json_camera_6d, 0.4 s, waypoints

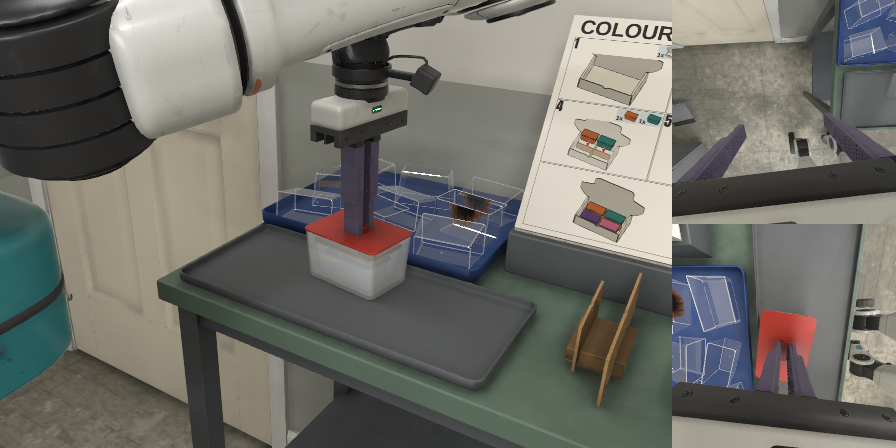R 29 -3 860, 0 91 42, -66 31 -68, 11. L -311 -216 974, 0 91 41, 89 20 -42, 128. Base. Camera 439, 1 -91 -41
{"right": {"position": [0.029, -0.003, 0.860], "rotation": [0.749, 0.279, -0.602, -0.663, 0.310, -0.681], "gripper": 0.011}, "left": {"position": [-0.311, -0.216, 0.974], "rotation": [0.464, -0.363, 0.808, 0.886, 0.195, -0.421], "gripper": 0.128}, "base": [0.000, 0.000, 0.000]}

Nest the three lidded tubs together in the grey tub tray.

{"right": {"position": [0.029, -0.014, 0.855], "rotation": [0.749, 0.280, -0.600, -0.662, 0.309, -0.683], "gripper": 0.000}, "left": {"position": [-0.311, -0.217, 0.973], "rotation": [0.464, -0.364, 0.808, 0.886, 0.195, -0.421], "gripper": 0.128}, "base": [0.000, 0.000, 0.000]}
